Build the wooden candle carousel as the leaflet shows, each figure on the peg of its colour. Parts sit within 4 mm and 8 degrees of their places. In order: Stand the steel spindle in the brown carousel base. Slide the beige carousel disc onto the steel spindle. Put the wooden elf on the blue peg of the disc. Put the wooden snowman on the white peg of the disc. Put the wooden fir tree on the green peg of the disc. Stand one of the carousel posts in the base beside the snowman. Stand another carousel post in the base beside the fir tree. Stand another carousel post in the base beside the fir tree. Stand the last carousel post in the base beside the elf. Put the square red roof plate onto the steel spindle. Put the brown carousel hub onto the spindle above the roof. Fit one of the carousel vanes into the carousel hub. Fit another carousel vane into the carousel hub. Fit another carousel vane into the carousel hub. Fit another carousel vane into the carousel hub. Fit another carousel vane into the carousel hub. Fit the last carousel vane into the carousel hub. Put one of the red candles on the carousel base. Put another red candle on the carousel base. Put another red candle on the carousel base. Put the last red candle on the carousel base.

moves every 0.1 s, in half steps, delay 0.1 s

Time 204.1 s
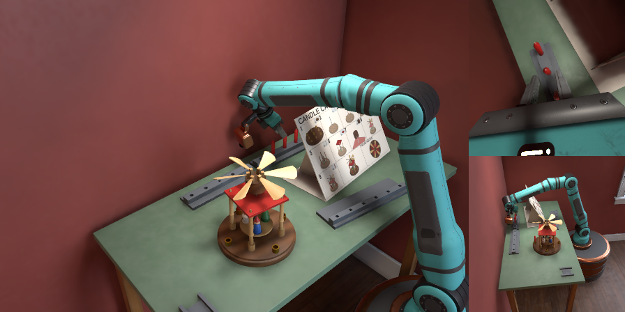C534 R535717607547585525547500412032

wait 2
R507510500
R514520504
R521534509
R526540512
R524538511
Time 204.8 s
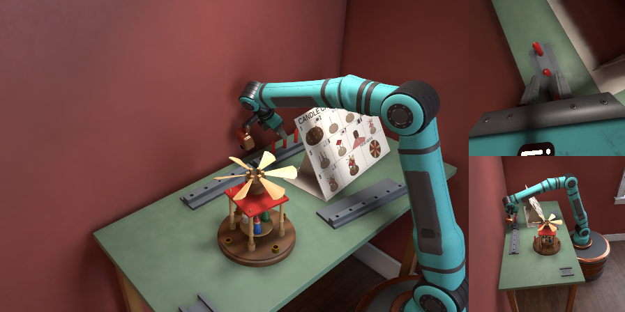C534 R536720608547585525547500412032

R519528507
R512516503
hold
hold
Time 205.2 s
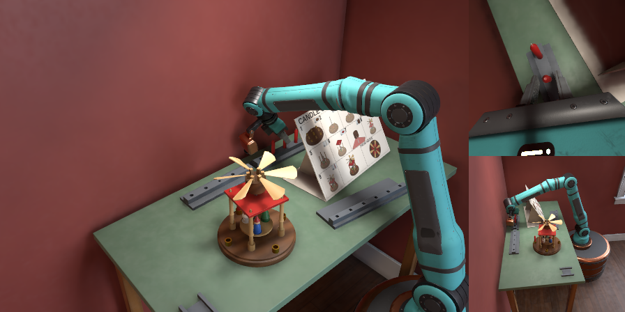C534 R539726609547585525547500412032

hold
R501498498500500500478
hold
hold
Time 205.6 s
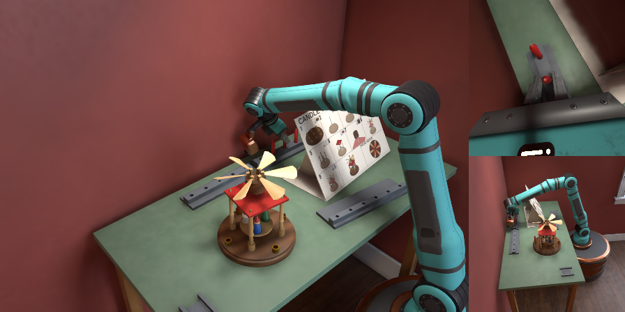C534 R540726609547585525547500412013

hold
hold
R500496500500500500497
R500496500500500500497
R500496500500500500497
R503498499500500500497
R503498499500500500506
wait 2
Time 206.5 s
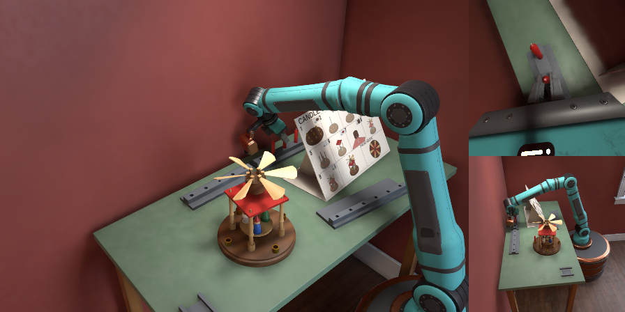C534 R540726610547585525547500412013

R501484498
R501468498
R500444493501500503500
R498426484502502504500
R494408461508514510500
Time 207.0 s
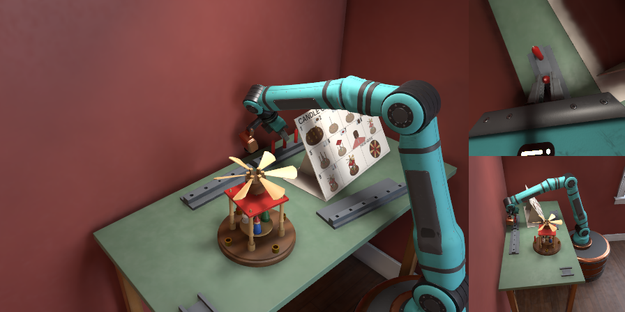C534 R539722609547585525547500412013

R488394437514530519500
R481386412522556533500
R478386398527578546500
R475396391531596556500
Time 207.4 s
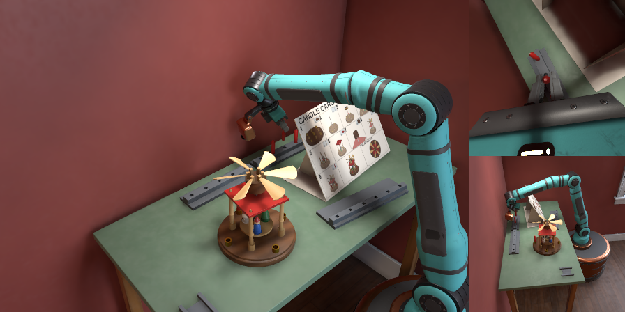C534 R538707602543587524534509407013

R477406392531606558500
R475416391526612560500
R476422389520614558500
R478428386515616557500
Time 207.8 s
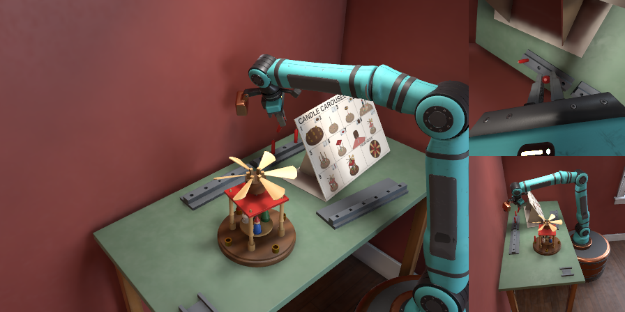C534 R534692585527594521476527407013

R482436384509618556500
R488448378503620554500
R498462375496620554500
R510484371490620553500
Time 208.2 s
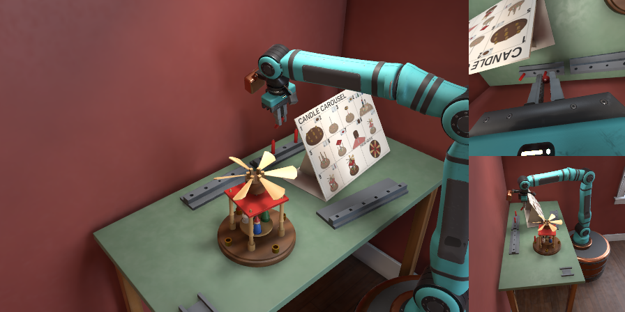C534 R530682567508598516419516443013

R523502372486620551500
R534522377480620549500
R543534382474620548500
R547544387466618545500
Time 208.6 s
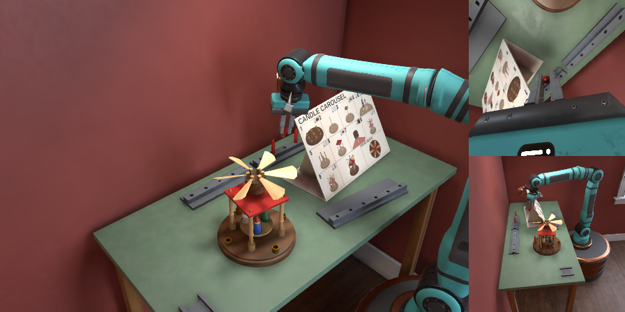C534 R532681547489599511401488505013

R547550390462618544500
R540558390456616543500
R528566394452614541500
R504574398447606537500
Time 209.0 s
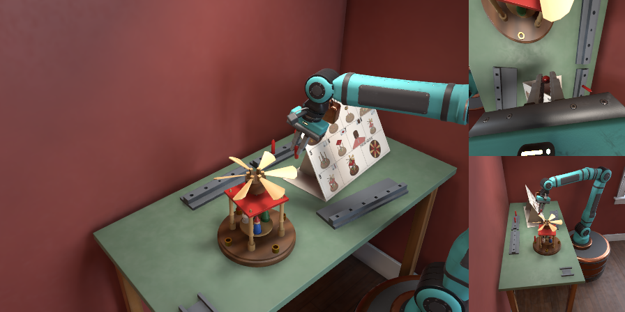C534 R539689530470595507430473566013

R477582407447598535500
R448586421451580528500
R428586434460564522500
R427578451471542515500
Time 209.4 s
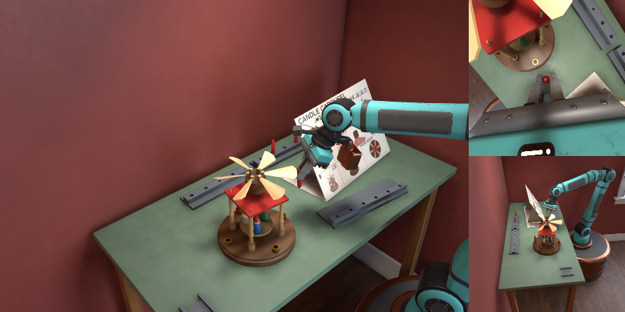C534 R538701514453588503481487597013

R438568463482524510500
R460552477
R480538487
R493522496
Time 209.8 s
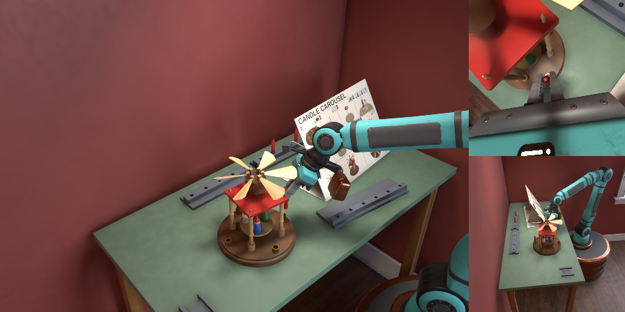C534 R527713508448585501501500600013

R498510499500500500500
hold
hold
hold
